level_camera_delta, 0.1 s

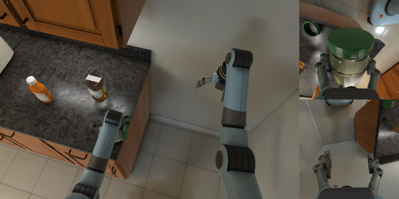R 248 802 461, -17 98 5, -92 -17 34, 95. L -191 1087 374, -17 98 3, -2 3 -100, 81. Camera 2039, 0 88 47, 100 0 0

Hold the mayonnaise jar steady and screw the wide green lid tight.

R500500500500500500500 L502484501500501483480
